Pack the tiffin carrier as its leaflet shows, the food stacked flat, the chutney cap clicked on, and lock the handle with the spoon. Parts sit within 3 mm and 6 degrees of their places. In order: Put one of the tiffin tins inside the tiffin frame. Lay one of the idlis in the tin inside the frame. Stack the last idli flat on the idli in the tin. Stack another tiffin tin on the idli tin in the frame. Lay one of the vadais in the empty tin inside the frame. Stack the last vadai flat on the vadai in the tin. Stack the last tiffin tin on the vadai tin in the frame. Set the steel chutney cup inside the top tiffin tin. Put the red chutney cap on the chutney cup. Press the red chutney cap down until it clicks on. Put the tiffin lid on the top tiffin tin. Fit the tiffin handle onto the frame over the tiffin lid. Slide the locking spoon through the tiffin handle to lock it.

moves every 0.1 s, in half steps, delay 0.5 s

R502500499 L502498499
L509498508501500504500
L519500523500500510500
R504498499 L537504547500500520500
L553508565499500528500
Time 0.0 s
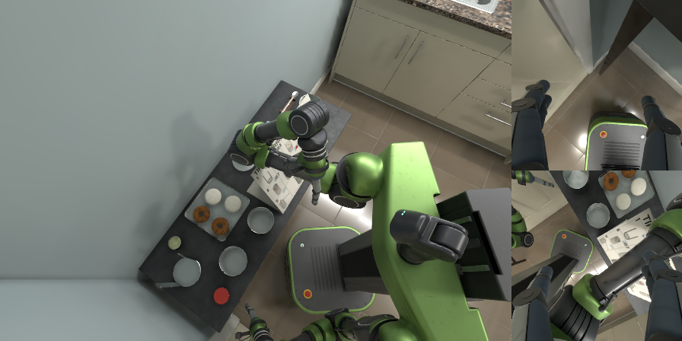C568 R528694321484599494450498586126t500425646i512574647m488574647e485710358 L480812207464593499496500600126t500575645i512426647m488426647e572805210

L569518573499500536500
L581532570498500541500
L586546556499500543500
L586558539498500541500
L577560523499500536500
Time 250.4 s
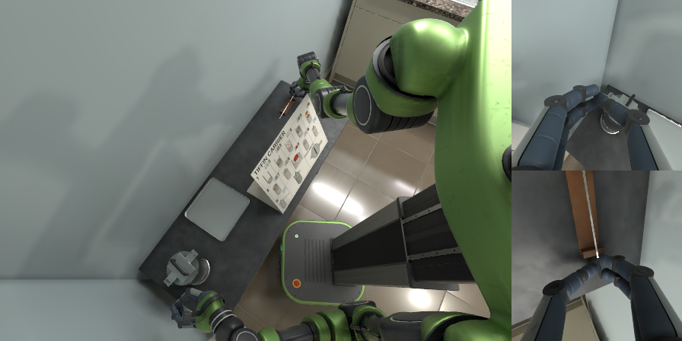C568 R543784472465590524425457550003t500492646i512512647m488513647e559691389 L441701235415553505507500600000t500504645i512495646m488496647e563710223

hold
Rm500490496
hold
hold
hold
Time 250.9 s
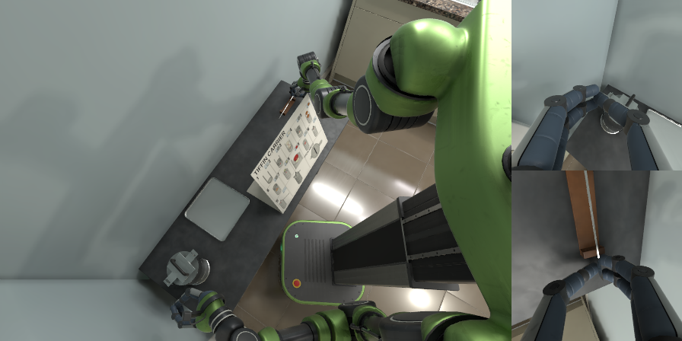C568 R543784472465591524425457550000t500495645i512511647m488513646e559691389 L441701235415553505507500600000t500504645i512495646m488496647e563710223

hold
R501478499 L498496515499504496500t500502501i500498501m500499501
R500456497 L494494538499508490500t500525507i500476506m500477506
R492424491 L487492569498514483500t500555506i500452506m500452506
R478406479501500501500 L483490591497520476500t500562500i500446502m500439500
R451410458504500507500 L480488605496524474500t500546494i500457496m500455496
R426426440507500510500 L479486608496524474500t500524493i500472493m500471493
R407446425509500513500 L483490597497520476500t500510496m500487495
R400452420509502513500 L486490580498518480500
R400456418509502513500 L492492556498512486500
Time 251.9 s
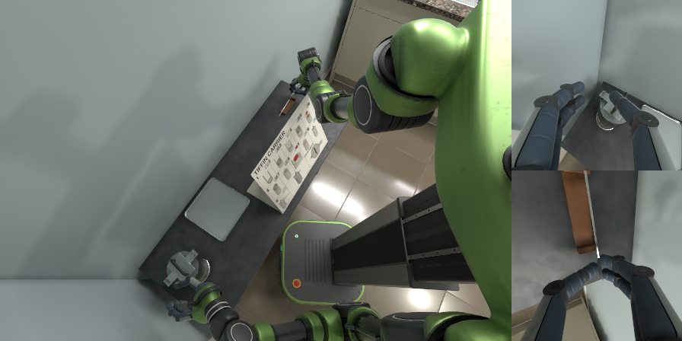C568 R541772470465590524425457550000t500495645i512511647m488513646e560695383 L438700248422562511515501599096t500559651i512447653m488445653e555710223

R400456418509502513500 L495494537499508490500
R405456416509502513500
R408456411508502515500
R415452407508500515500 L501498499500502500500
R423450400508500515500
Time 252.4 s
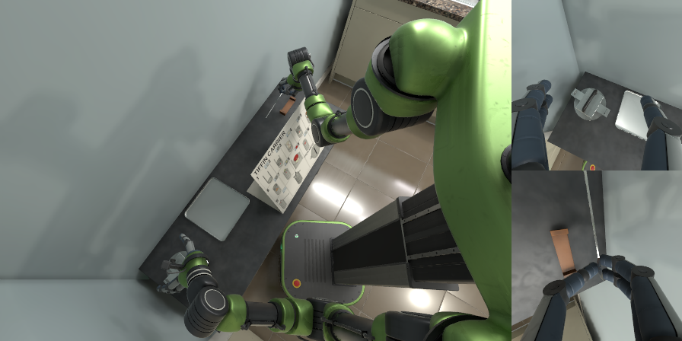C568 R521760455458585531429448548000t500495645i512511647m488513646e557704365 L435699266435573519528500596126t500575645i512427647m488426647e537707226

R430448396509500513500
R436448391508502512500
R440448390508502512500
R441448388508500512500
R441448391508500512500t500511495i500488495m500489495
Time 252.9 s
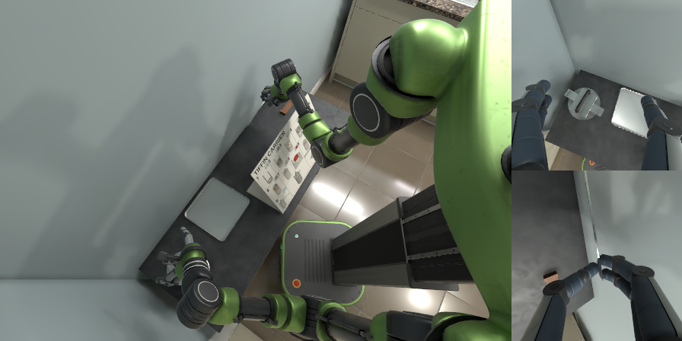C568 R501750436451579537435438545000t500495645i512511647m488513646e558708349 L434698268436574520530500595126t500575645i512427647m488426646e534707227

R441448391508500512500
R441446391508502512500
R440446390508500512500
R440448390506500513500
R440448390506500513500
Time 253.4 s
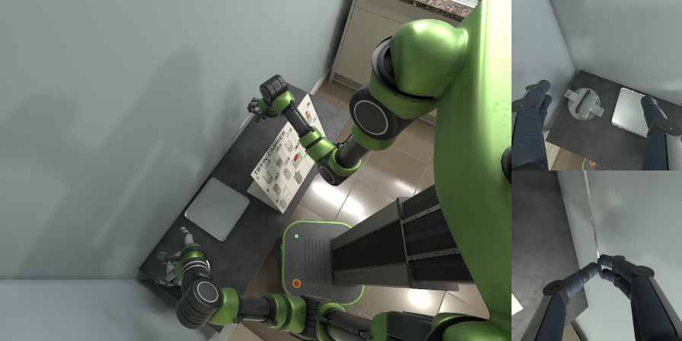C568 R489740414446573542440431542000t500495645i512511647m488512646e564710336 L434698268436574520530500595126t500575645i512427647m488426646e534707227

R441448391506502513500
R441448391508500512500
R441450388508500512500
R444454386509500513500
R455466379511502515500
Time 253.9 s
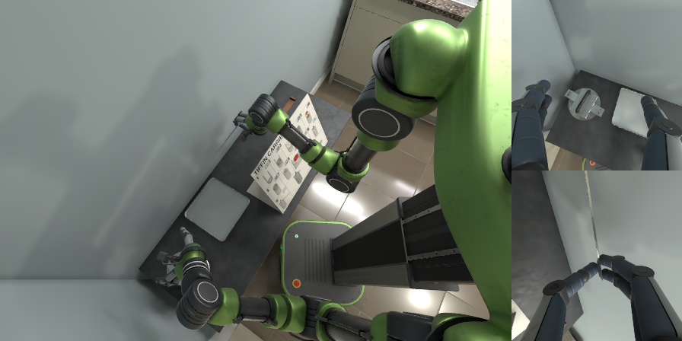C568 R474728389440564547448424538000t500494645i512511647m488512646e569710331 L434698268436574520530500595126t500575645i512427647m488426646e534707227

R469482374513502518500
R490506371515502522500 L504498499
R510528372517502525500
R523544374519502526500
R531552377520502528500
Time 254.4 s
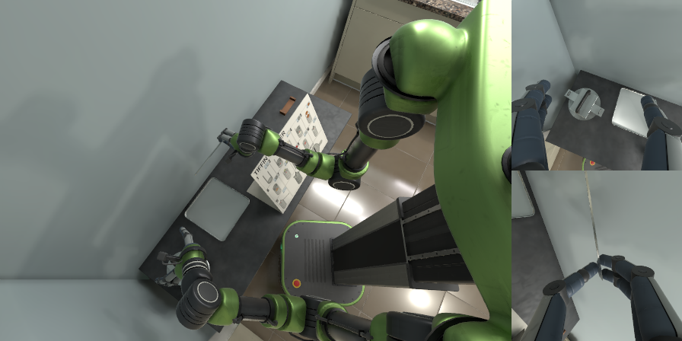C568 R462718364435555553456416533000t500494645i512511647m488512646e568710333 L434698268436574520530500595126t500575645i512427647m488426646e534707227

R533556378519502526500
R534558380519502526500
R531554383517504525500
R529552390517504525500
R526544404516502521500
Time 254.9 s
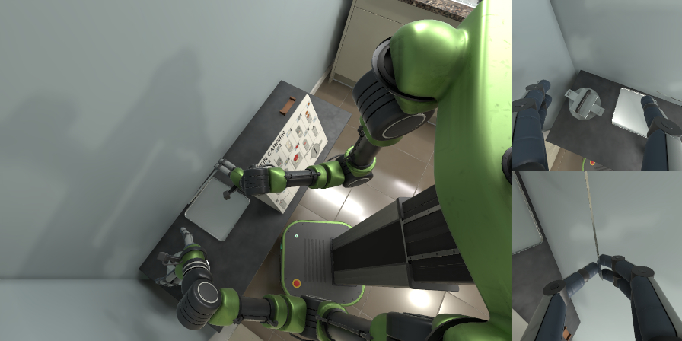C568 R464723340429537561471407522000t500494645i512511647m488512646e577710336 L435698268436574520530500595126t500575645i512427647m488426646e534707227

R523536422512502516500
R518526443508502512500
R512516462505500509500
R507508480
hold
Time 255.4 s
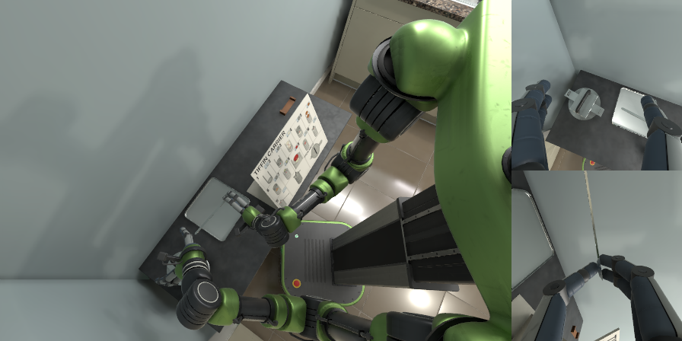C568 R470735315426514566489401509000t500494645i512511647m488512646e572710339 L435698268436574520530500595126t500575645i512427647m488426646e534707227

hold
hold
hold
hold
hold
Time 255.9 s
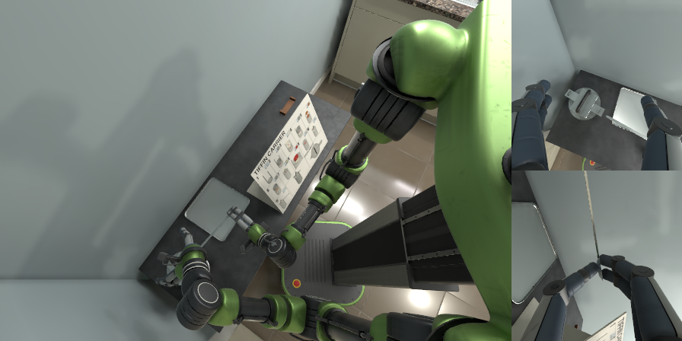C568 R472738307426507567495400505000t500494645i512511647m488512646e568710336 L435698268436574520530500595126t500575645i512427647m488426646e534707227

R503500500
hold
L503498503
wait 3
R500500500504502504500
R500502500508502509500
R497504500512502513500
R497504500513502515500
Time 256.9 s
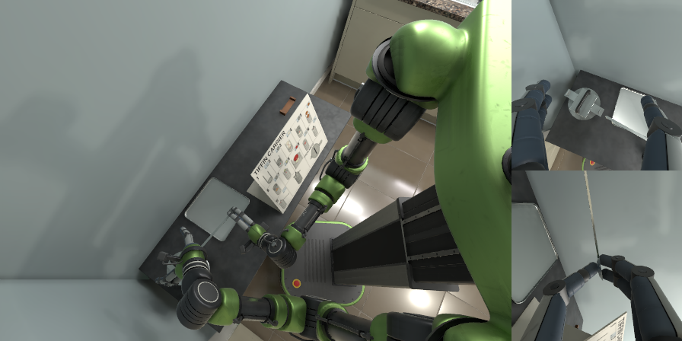C568 R472739307426507567495400505000t500494645i512511647m488512646e568710336 L435698268436574520530500595126t500575645i512427647m488426646e534707227

R494504497513502515500
R493504493512502513500
R489502488
R488502487504500504500
R491500490
hold
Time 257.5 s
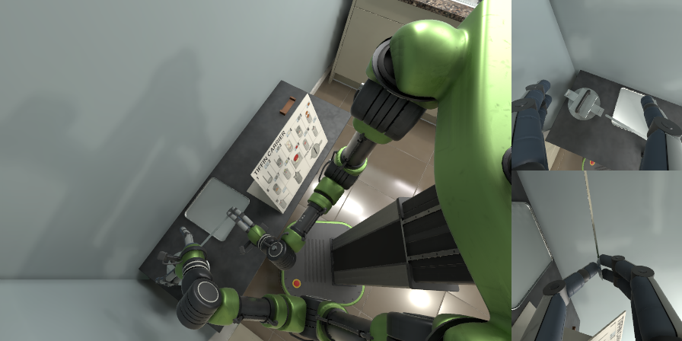C568 R471739307427497568503400498000t500494645i512511647m488512646e567710334 L435698268436574520530500595126t500575645i512427647m488426646e534707227

R500498497
hold
hold
hold
R506498503
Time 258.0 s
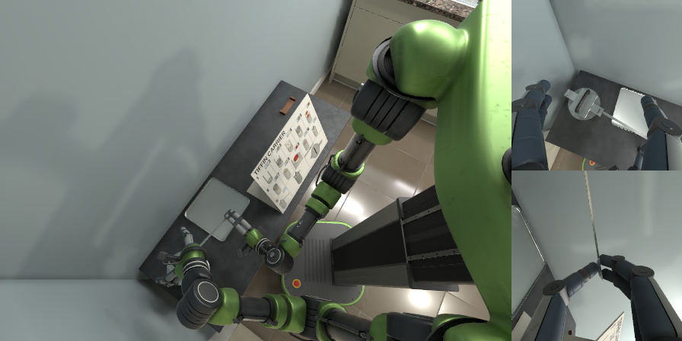C568 R469740305428490568507401493000t500494645i512511647m488512646e564710331 L435698268436574520530500595126t500575645i512427647m488426646e534707227

R511498509
R516498515
R518498516
R516498515
R515498513
hold
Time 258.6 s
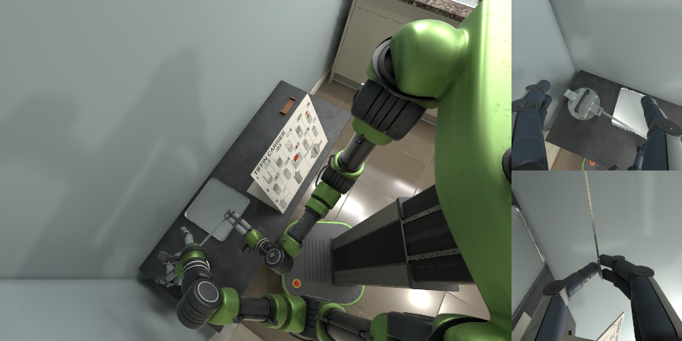C568 R470739305427490568507401493000t500494645i512511647m488512646e565710331 L435698268436574520530500595126t500575645i512427647m488426646e534707227

Rt500510496i500487495
hold
hold
hold
hold
